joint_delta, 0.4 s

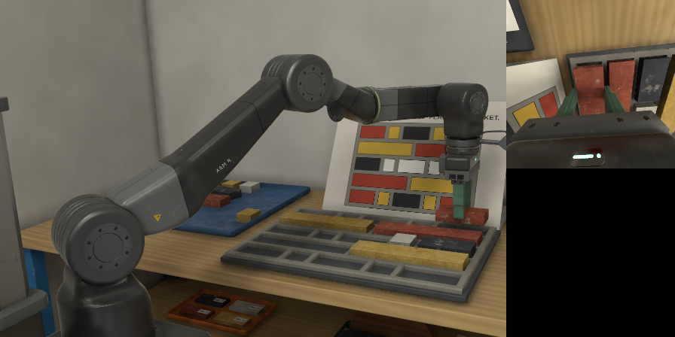R joints 29 69 24 0 87 -118, 676 -420 68, 0 0 -100, -100 1 0, 50. Torso joints 429. Base. Camera -540 -657 440, 83 51 -22, 51 -86 -6

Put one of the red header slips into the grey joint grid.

R500505508500487500490 B500500500
